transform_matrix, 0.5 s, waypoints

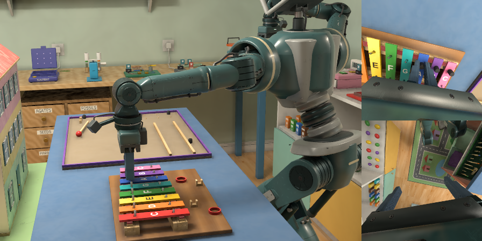R 339 -241 228, 0 0 -100, 0 100 0, 110. L -28 764 62, 1 1 -100, 86 -50 0, 13. Base. Camera -964 1407 505, 73 -63 -26, -66 -75 -2
right matrix: -1.000 0.000 0.000 0.339 0.000 1.000 0.000 -0.241 0.000 0.000 -1.000 0.228; gripper: 0.110
left matrix: 0.505 0.863 0.009 -0.028 0.863 -0.505 0.006 0.764 0.009 0.005 -1.000 0.062; gripper: 0.013
base: 0.000 0.000 0.000

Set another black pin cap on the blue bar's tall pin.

left matrix: 0.505 0.863 0.009 -0.028 0.863 -0.505 0.006 0.764 0.009 0.005 -1.000 0.061; gripper: 0.028
